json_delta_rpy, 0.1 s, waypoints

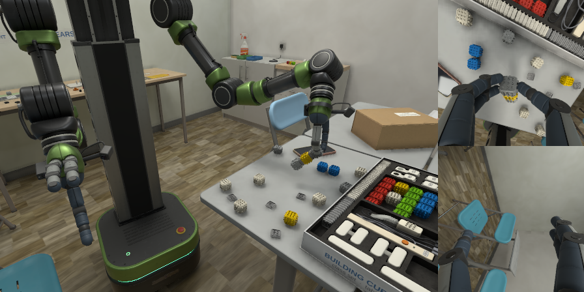R 695 -223 960, 97 0 -26, 26 0 97, 126, tips 0 -75 146, 12 74 147, -12 74 147. L 674 397 882, 11 3 -99, 48 -88 3, 23, tips 0 18 143, 12 -21 146, -12 -24 147. Base. Camera 1074 -188 1226, -76 46 -45, 53 85 -2

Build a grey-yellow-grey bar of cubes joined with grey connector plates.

{"right": {"position": {"x": 0.6, "y": 0.7, "z": -0.6}, "rotation": {"roll": 0.0, "pitch": 0.3, "yaw": 0.0}, "thumb": {"thumb_x": 0.0, "thumb_y": 0.1, "thumb_z": 0.0}, "index": {"index_x": 0.0, "index_y": -0.1, "index_z": 0.0}, "middle": {"middle_x": 0.0, "middle_y": -0.1, "middle_z": 0.0}}, "left": {"position": {"x": -26.4, "y": -42.5, "z": -20.0}, "rotation": {"roll": -9.0, "pitch": 16.5, "yaw": 5.6}, "grip": 0.08, "thumb": {"thumb_x": 0.0, "thumb_y": -26.5, "thumb_z": -12.9}, "index": {"index_x": 0.0, "index_y": 23.3, "index_z": -9.0}, "middle": {"middle_x": 0.0, "middle_y": 28.8, "middle_z": -11.0}}, "base": {"forward": -0.2, "left": -0.6, "turn_left": 0.0}}
